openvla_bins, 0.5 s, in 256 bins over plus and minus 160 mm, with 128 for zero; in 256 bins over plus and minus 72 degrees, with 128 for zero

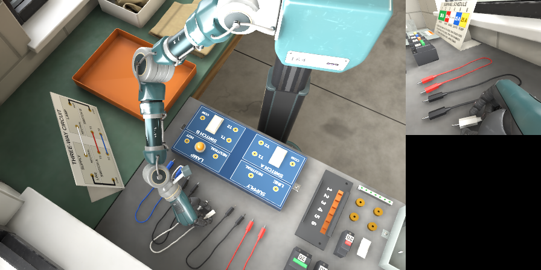R 18 254 1097, 68 25 69, 13 88 -45, 12, tips 16 27 124, 15 65 125, 6 44 74, -10 40 66, -21 39 60. Base. Camera 1113, -5 -43 -90

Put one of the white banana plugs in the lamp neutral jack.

128 128 128 128 128 128 11 128 132 128 128 122 128 128 128 128 128 128 128 128 128 128 128 128 128
